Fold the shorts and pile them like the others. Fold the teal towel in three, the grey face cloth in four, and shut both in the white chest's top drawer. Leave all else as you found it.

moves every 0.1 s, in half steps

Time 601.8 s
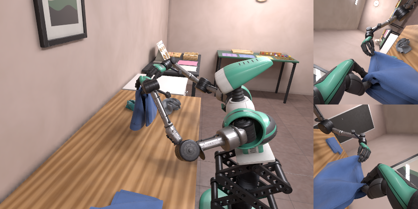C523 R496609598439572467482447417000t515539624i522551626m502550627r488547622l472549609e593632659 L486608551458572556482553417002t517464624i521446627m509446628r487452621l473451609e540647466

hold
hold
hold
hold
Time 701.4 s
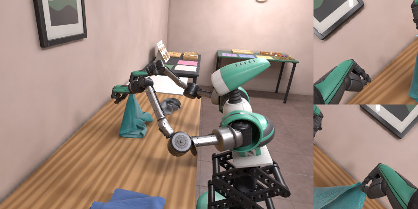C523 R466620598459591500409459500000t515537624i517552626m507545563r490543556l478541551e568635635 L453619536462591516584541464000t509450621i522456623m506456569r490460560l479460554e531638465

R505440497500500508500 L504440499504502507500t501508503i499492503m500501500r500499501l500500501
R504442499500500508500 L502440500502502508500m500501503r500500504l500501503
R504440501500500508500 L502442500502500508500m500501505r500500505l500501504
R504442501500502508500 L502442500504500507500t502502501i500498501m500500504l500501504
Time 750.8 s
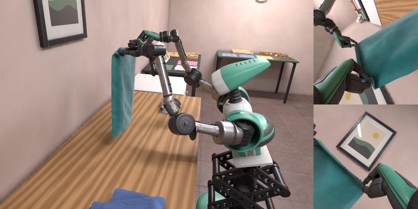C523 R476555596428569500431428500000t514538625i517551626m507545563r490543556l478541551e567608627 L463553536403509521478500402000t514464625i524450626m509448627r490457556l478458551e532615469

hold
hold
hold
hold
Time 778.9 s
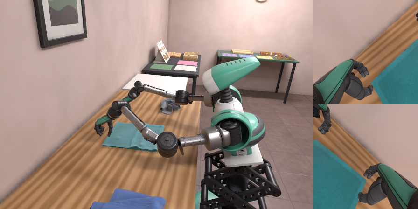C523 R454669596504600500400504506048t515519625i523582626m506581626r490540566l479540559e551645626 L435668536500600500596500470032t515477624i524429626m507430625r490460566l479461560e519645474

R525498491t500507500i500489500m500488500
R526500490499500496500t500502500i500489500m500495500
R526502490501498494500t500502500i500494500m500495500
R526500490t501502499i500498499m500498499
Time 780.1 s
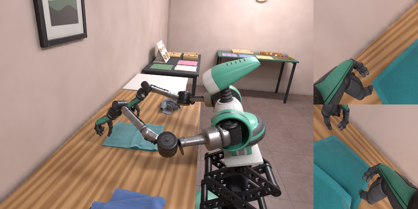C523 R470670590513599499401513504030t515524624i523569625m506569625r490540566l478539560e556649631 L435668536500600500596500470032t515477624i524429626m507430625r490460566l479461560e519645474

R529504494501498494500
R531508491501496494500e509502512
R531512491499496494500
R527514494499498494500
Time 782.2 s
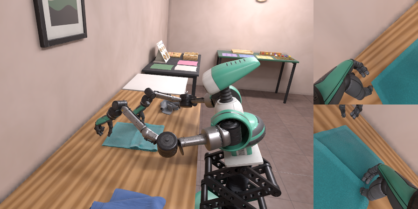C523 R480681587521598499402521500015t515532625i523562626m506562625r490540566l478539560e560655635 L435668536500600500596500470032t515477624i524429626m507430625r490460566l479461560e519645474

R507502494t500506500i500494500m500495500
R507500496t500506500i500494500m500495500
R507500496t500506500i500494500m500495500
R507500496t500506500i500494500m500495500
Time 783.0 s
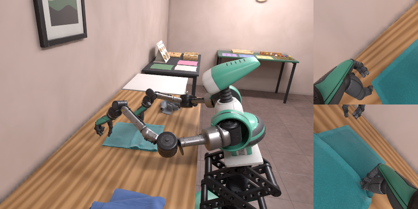C523 R482682586521598499402521500000t515542626i524550625m506550626r490540566l478539560e561656635 L435668536500600500596500470032t515477624i524429626m507430625r490460566l479461560e519645474

Rt501513496i498495498m500497497r500500499l500500499
Rt502520493i498493497m499494496r500500497l501500497
Rt503523492i497491497m499491496
Rr500500497l501501497
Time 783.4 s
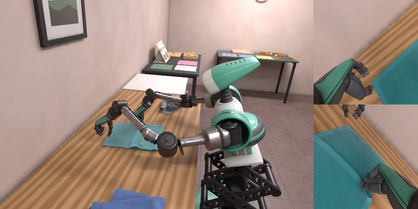C523 R482682586521598499402521500000t514545625i524549625m506550625r490540564l479539557e561656635 L435668536500600500596500470032t515477624i524429626m507430625r490460566l479461560e519645474

Rm500492496r500500497
Ri497490496r500500497l500500498
Rr500500497l500500498
Rr500500497l500500498
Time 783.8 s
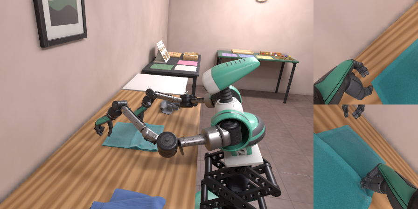C523 R482682586521598499402521500000t515545625i523550626m507550625r490540560l479540554e561656635 L435668536500600500596500470032t515477624i524429626m507430625r490460566l479461560e519645474

R500498500502500500500l500501498
R500492500501500494500r500501498l500501498
R498488500501500487500r500501498l500501498
R498484498500500484500
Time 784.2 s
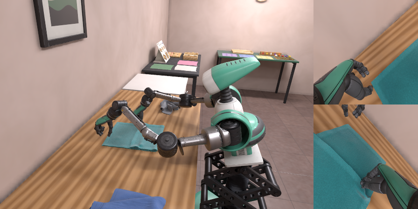C523 R482680586526596500404526500000t515545625i523550626m507550625r490541557l478541552e559655634 L435668536500600500596500470032t515477624i524429626m507430625r490460566l479461560e519645474

R498484498500500484500r500501499l500501499
R498482498500500484500
R498482500500502484500r499501499
R500484500500500484500r499501499
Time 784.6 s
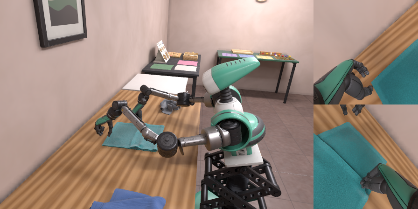C523 R482677586537593500407537501000t515545625i523550626m507550625r490542556l478542551e555651630 L435668536500600500596500470032t515477624i524429626m507430625r490460566l479461560e519645474

R500486500501500487500r499502499
R500492500500500492500
Rt500500499i500500499m499500500r500500501l501499501
R500498500t500498499r500498505l501498504
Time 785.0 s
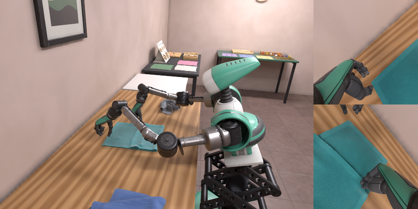C523 R482675586542591500409542501000t515544625i524551626m506551625r490542557l478541552e553649627 L435668536500600500596500470032t515477624i524429626m507430625r490460566l479461560e519645474

Rr500498507l501498506
Rt501510496i499495498m500496498r500499504l500499504
Rt501508497i499496499m500497498r500501497l500501498
R496496501500500502500t500505498i499498499m500499499r500500498l500500498 L500500500
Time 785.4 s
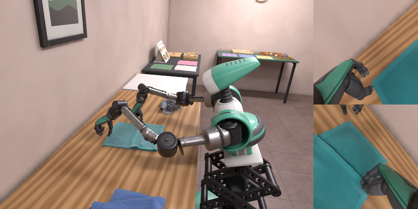C523 R482675586542591500409542501000t515544624i524551625m506550625r490541560l478541554e553649627 L435668536500600500596500470032t515477624i524429626m507430625r490460566l479461560e519645474

R489490505499502506500t500496500i500505501m500506500r500499500l501500500 L498504500500498498500
R479484509500502510500t500485501i502514501m500514501r500500504l500500502 L496506501
R474482512501502512500t500480501i501515501m500518501r500500504l501498503 L496508501499496496500
R472482510501502512500t500485500i499514500m500514500r500500504l501498503 L497508503499496496500
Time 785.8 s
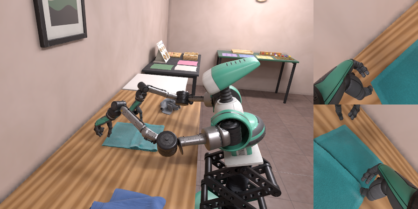C523 R478672588536593500407536502022t515528625i525564626m506566626r490541563l479539557e553648627 L434669536502600500596498472032t515477624i524429626m507430625r490460566l479461560e518644475

R470484511501502514500t500492499i499508499r500500502l501499503 L496508501499496496500
R468486511501502514500r500500502 L496508501499496496500
R466490514499502515500t500499500 L496508501499496496500
R464494514499504515500 L498508502499496496500
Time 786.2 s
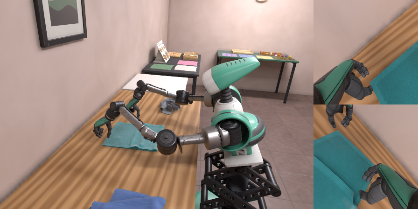C523 R470670590527596499404527503032t515523624i524570625m506570625r490541566l479539559e552646627 L433671536505600499597495475032t515477624i524429626m507430625r490460566l479461560e518644478

R462498514501502512500e497490497 L498508500
R458500513500502510500e494488493 L498506500
R456502514500502510500 L498506500
R454506516500502510500 L498506500
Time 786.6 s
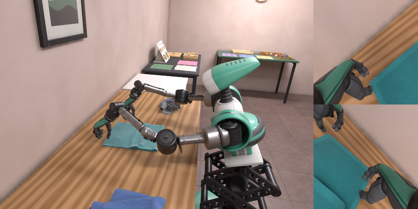C523 R462671593520598499402520505032t515523625i524570625m506570625r490541566l479539559e550644625 L433672536505600499597494476032t515477624i524429626m507430625r490460566l479461560e518644479

R452506517501502512500 L498506500
R454506516501502512500 L500506500
R456508516501502512500 L500506500
R460510513500502510500 L500506500
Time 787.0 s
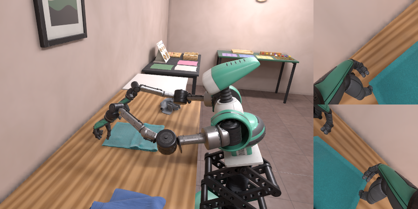C523 R452672597513599499401513506032t515523625i524570625m506570625r490541566l479539559e548643622 L432674536505600499597495476032t515477624i524429626m507430625r490460566l479461560e518645479

R464514512502502510500 L500508500
R468514511502502510500 L500508500
R473514508500502510500 L500508500
R479514507500500508500 L500510500
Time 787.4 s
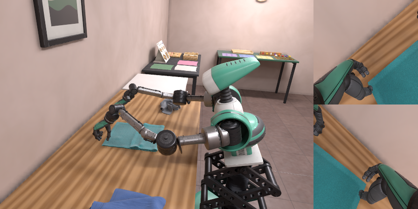C523 R445675599506600500400506507032t515523625i524570625m506570625r490541566l479539559e547643618 L432676536506600499597494476032t515477624i524429626m507430625r490460566l479461560e518645479

R482520504 L500514500
R486524503501500504500 L500518500
R490530500 L500522500
R492528502 L502522500
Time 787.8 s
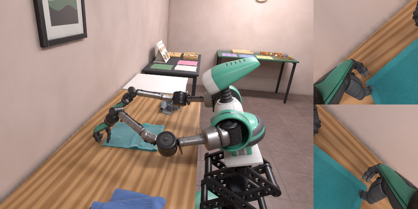C523 R443681599505600500400505507032t515523625i524570625m506570625r490541566l479539559e547645617 L432680536505600499597494476032t515477624i524429626m507430625r490460566l479461560e519647479

R496516501
hold
R502500500
hold
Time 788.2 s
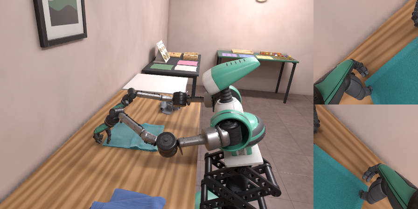C523 R442682599504600500400504507032t515523625i524570625m506570625r490541566l479539559e547645616 L432681536505600499597495476032t515477624i524429626m507430625r490460566l479461560e519648479

hold
hold
L500500500
R502502500 L500504500
R502506500 L502508500
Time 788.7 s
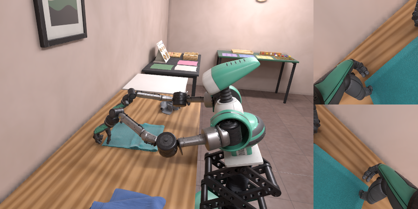C523 R442682599504600500400504507032t515523625i524570625m506570625r490541566l479539559e547645616 L432681536505600499597495476032t515477624i524429626m507430625r490460566l479461560e519648479

R500510500 L502510500
R500508500 L502508500
R502506500 L500508500
R502506500
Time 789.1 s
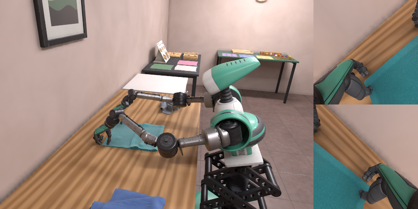C523 R443684599504600500400504507031t515524624i524570625m506570625r490541566l479539559e547646616 L432682536505600499597495476032t515477624i523430625m507430625r490460566l479461560e519649479

R500508500
L502508500
Rt500499500 Lt500499501
hold
Li501500500
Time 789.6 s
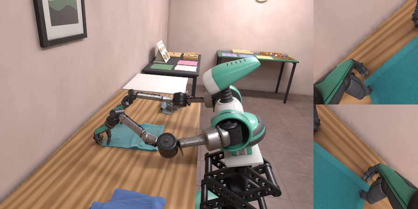C523 R443684599504600500400504507031t515524624i524570625m506570625r490541566l479539559e547646616 L432682536505600499597495476031t515476625i524429625m507430625r490460566l479461560e519649478

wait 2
Rt500500501i500499500m500499500 Lt500497500i500502500m500502500
R500506502500502498500t500504500i500496500m500496500 L502508500t500493500i500505500m500505500
R504506501m500496500 L504508499498502498500m500505500
R504506501500500498500t500505500i500496500m500496500 L506508499t500493499i500505500m500505500
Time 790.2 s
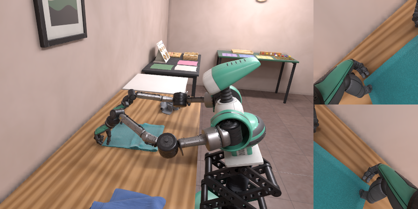C523 R443684599505600500400505508028t515525624i524568625m506568625r490541566l479539559e547646616 L433682536505600499597495476026t515474625i524432625m507433625r490460566l479461560e519649478

R504506501t500504500i500496500m500496500 L506508499498500500500t500492499i500505500m500505500
R506506501t500504500i500496500m500496500 L505508497i500505500m500505500
R506506501t500505500i500496500m500496500 L505508497i500506500m500505500
R506508501i500496500m500495500 L505508497t501495500i499506500m500506500
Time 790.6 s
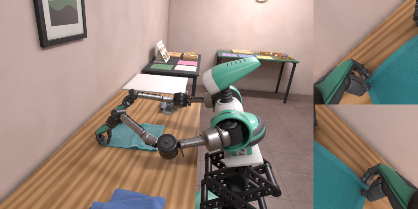C523 R445684599505600500400505507016t515531624i524563625m506562625r490541566l479539559e548647618 L434682536505600498597495475013t515467625i524439626m507439626r490460566l479461560e519650477

R506508499t500504500i500495500m500495500 L505506497t500495500i499506500m500506500
R506508501t500504500i500495500m500495500 L505508497t500495500i500507500m500506500
R506508501t500504500i500495500m500495500 L505508497t500494500i500507500m500507499
R504508501t500503500i500495500m500495500 Lt500499500i500508499m500509499
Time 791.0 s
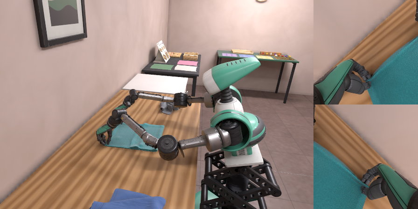C523 R446684599505600500400505507005t515536624i524557625m506557626r490541566l479539559e548648619 L436682536505600498597495475004t515464625i524445627m507443627r490460566l479461560e520650476

R504508501t500503500i500495500m500495500 L502510498i499509498m499509498
Rt500504500i499494499m500494499 L502510498t500491497m499508496
Ri499493499m500493499 Lt501482494i497509496m499509494r500500497l500500498
R500508500t500501500i499493499m500497499 Lt502475491i496512495m499511493l501500497
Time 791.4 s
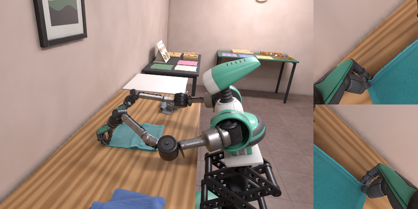C523 R446684599505600500400505507002t515537625i525554626m506554627r490541566l479539559e549649620 L436682536505600498597495475000t515464625i525449626m507449626r490460566l479461559e520650475

Rt500502500i499495499 L500508498r500500497
Rt501511497i498494498m499493497 Lr500500497l501499497
Rt502519494i497492497m499490495r500500497l500501498 Lr500500497
Rt502525490i496488495m499487493l501500497 Lr500500497l500500498
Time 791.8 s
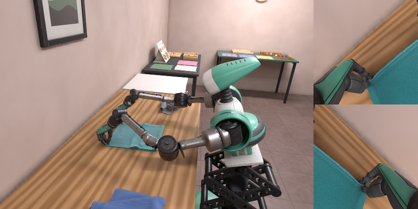C523 R446684599505600500400505507001t515537625i524552626m506553627r490541565l479539559e549648620 L436682536505600498597495475000t516462625i526449626m508449625r490460561l479460555e520650475

R500508502m499487493r500500497l501500497 Lr500500497l500500498
Rr500500497l501501497 Ll500499498
Rl501500498 Lr500499498l500499498
R500504500r500500497l500500498 L500504500r500499498l500499498
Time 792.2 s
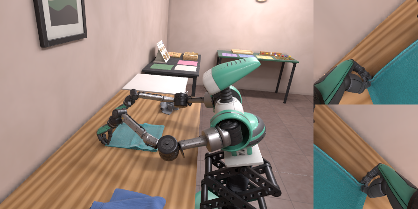C523 R446684599505600500400505507000t515537625i524553626m508553626r490541561l479540555e549649620 L436682536505600498597495475000t516462625i526449626m508449625r490460558l479460553e520650475

R502496500l500500498 L500496500
R502484500498502500500r500501497 L502484500500500500500r499499499l500499499
R506474499499500506500l500501498 L506474501501500506500
R510466498501498512500r500501498 L510468500505502511500r500498499
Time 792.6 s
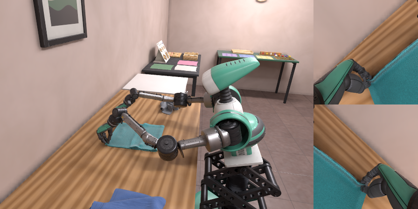C523 R447681599504600499400504508000t515537625i524553626m508553626r490541558l479540552e549648621 L436679536504600498597496475000t516462625i526449626m508449626r490459557l478458551e520650474

R516468497501498516500r500501498l500501499 L514468499505502515500
R516468497500498518500l500501499 L516470499506504517500
R518472496500498518500r499501499 L518472498504504518500
R518472496502496518500r499501499l500501500 L518472498504502518500
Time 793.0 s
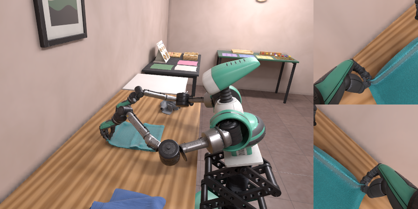C523 R449675598492600500401492506000t515538625i524553626m508553626r490542556l478541551e554651628 L439673536492600502596508473000t516462625i526449626m508449626r490457556l478458551e521652467

R518476496501496516500t502523491l500501500 L518474498505502515500
R516480499501498512500 L516480497505502511500
L508490498501502506500
hold
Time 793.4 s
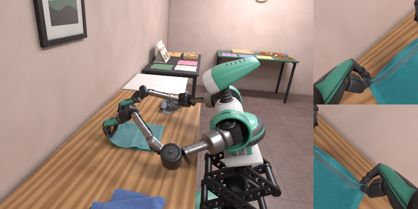C523 R452671597483599501402483504000t515538625i524553626m508553626r489543556l478542551e557653632 L442669535484599505595517472000t516462625i526449626m508449626r490457556l478458551e523653463

R500500498
hold
hold
hold
hold
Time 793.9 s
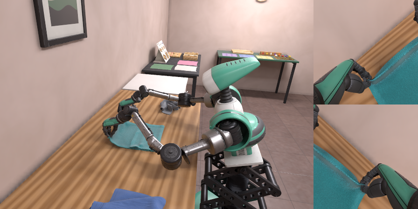C523 R452671597484599501401484504000t515538625i524553626m508553626r489543556l478542551e557653632 L441669535484599504595517472000t516462625i526449626m508449626r490457556l478458551e523653463

R508490500499498506500 L510492498501500504500
R518482498500498510500 L520482498504502507500
R526476498501498512500 L528474496505502511500
R530476497501498512500 L530474496505502511500
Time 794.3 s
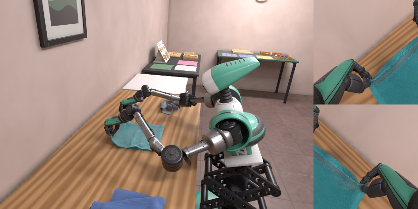C523 R454668597478598500402478503000t515538625i524553626m509553626r489543556l478542551e560654635 L444666535479598506594522472000t516461625i526449626m508449626r490457556l478458551e524654460

R532476497501496512500e527500529 L530476496503504512500e514498468
R532476497501496512500 L532478495503504512500
R534476497501496514500 L534476495505504513500
R536480496499494515500 L536480494505504513500
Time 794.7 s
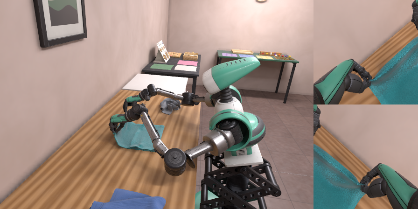C523 R460663596469595500405469501000t515538625i524553626m509553626r489543556l478542551e566654641 L451661534471595509591530470000t516461625i526449626m508449626r490457556l478458551e527654453

R536482496500494516500 L535482492505506515500
R536484496499494515500 L533484493505506515500
R534486495499494515500 L531486493505506513500
R530488496501494512500 L530488496505504511500
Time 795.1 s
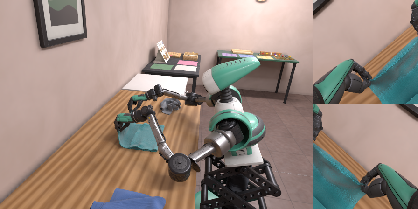C523 R467660595459591498409459497000t515538625i524553626m509553626r489543556l478542551e573657646 L457658533462591514586541468000t516461625i526449626m508449626r490457556l478458551e531655446

R518494498500498508500 L520494498504504507500
hold
R500500500500500500500
hold
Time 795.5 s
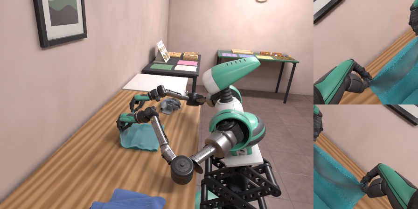C523 R469659595456590498410456496000t515538625i524553626m509553626r489543556l478542551e575657647 L459657533459590516584544468000t516461625i526449626m508449626r490457556l478458551e533656444

L500498500
hold
B497500500
B486499500
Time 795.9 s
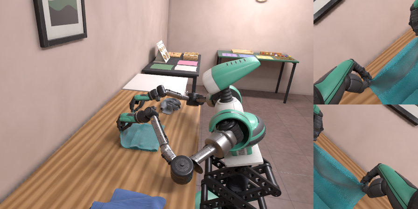C523 R469659595456590498410456496000t515538625i524553626m509553626r489543556l478542551e575657647 L459657533459590516584544467000t516461625i526449626m508449626r490457556l478458551e533656444

B471498500
B456497500
B450497500
B452497500
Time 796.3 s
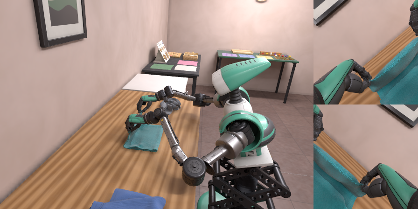C523 R481659593456590498410456496000t515538625i524553626m509553626r489543556l478542551e590657645 L471657531459590516584544467000t516461625i526449626m508449626r490457556l478458551e548656442

R500502500 B464497500
B481498500
hold
hold
